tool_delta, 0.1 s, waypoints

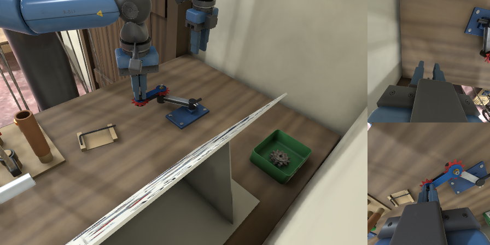R -95 376 513, 0 100 0, 95 0 31, 7. L 72 339 735, 0 100 0, -73 0 -69, 26. Base. Camera 1276, 4 68 73, 100 -6 0

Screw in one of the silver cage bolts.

R502500500500500610493 L500500500 B500500500
